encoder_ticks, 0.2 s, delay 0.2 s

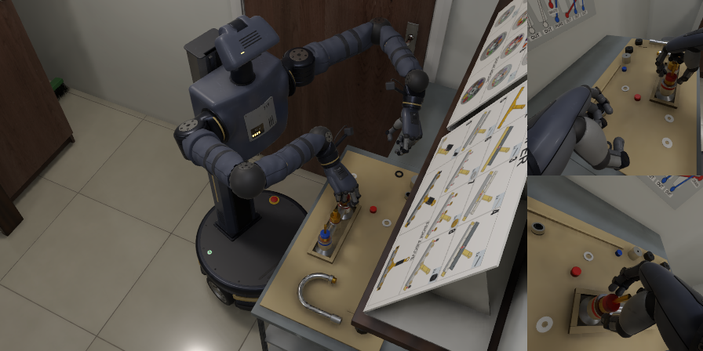R joints 111 12 -105 115 69 -83 111, 461 28 96, 0 0 -100, 100 -8 0, 36, tips 15 21 124, 24 72 125, 7 72 125, -10 41 65, -21 40 59. L joints 88 80 -83 113 117 -56 8, 457 252 140, -23 -44 -87, -88 47 0, 25, tips 16 -19 106, 16 -75 108, 6 -43 74, -10 -40 66, -21 -39 59. Torso joints 620. Base. Camera 1143 -833 1556, -49 40 -77, 69 73 -7
3309,2184,850,3355,2830,1102,3306,36,15,21,124,24,72,125,7,72,125,-10,41,65,-21,40,59,3054,2963,1109,3331,3382,1413,2137,25,16,-19,106,16,-75,108,6,-43,74,-10,-40,66,-21,-39,59,620,0,0,2048

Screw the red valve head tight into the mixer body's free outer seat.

3280,2344,847,3384,2831,1440,2741,36,15,21,124,24,71,125,7,72,125,-10,40,65,-21,39,60,3053,2963,1108,3330,3382,1414,2135,25,16,-19,106,16,-75,108,6,-43,74,-10,-40,66,-21,-39,59,621,0,0,2048
